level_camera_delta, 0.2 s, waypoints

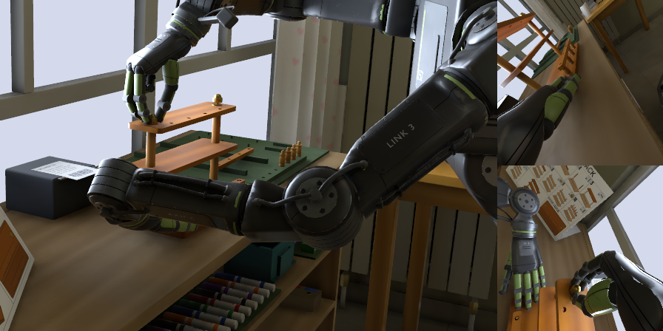R -144 272 1315, 0 100 1, -86 1 -51, 8, tips 16 36 124, 25 59 126, 7 59 126, -10 41 61, -21 40 55. L -117 492 1202, 4 98 22, -24 22 -95, 30, tips 56 -104 74, 27 -143 96, 4 -154 102, -17 -145 97, -40 -123 85. Base. Camera 469, 2 26 97, 100 -6 0

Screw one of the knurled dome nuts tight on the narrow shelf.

R500501500499503499492t503527488i496483494m498484492r500500498l500500498 L502511496492500500485t500500501i500500501m501525521r500500500l500500499 B500500500
